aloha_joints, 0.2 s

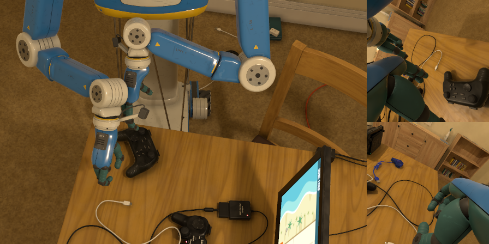R joints 12 19 -35 117 -10 -86 69, 521 -92 173, 18 18 -97, 91 -40 9, 14, tips 17 26 107, 18 68 108, 6 44 75. L joints 34 17 -78 127 -1 -113 58, 323 -29 175, 6 30 -95, -92 38 6, 96, tips 15 11 124, 21 -104 125, 4 -105 125. Torso joints 711. Camera 1138 50 1492, -51 2 -86, 1 100 2
[0.600, 0.299, -1.360, 2.221, -0.021, -1.980, 1.020, 1.00, 0.015, 0.011, 0.124, 0.021, -0.104, 0.125, 0.004, -0.105, 0.125, 0.216, 0.338, -0.603, 2.043, -0.177, -1.499, 1.197, 0.15, 0.017, 0.026, 0.107, 0.018, 0.068, 0.108, 0.006, 0.044, 0.075, 0.711]

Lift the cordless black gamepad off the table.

[0.651, 0.256, -1.488, 2.133, -0.085, -1.955, 0.970, 1.00, 0.015, 0.010, 0.123, 0.021, -0.103, 0.125, 0.004, -0.105, 0.125, 0.258, 0.355, -0.647, 1.975, -0.128, -1.488, 1.139, 0.15, 0.017, 0.026, 0.106, 0.018, 0.068, 0.108, 0.006, 0.044, 0.075, 0.710]
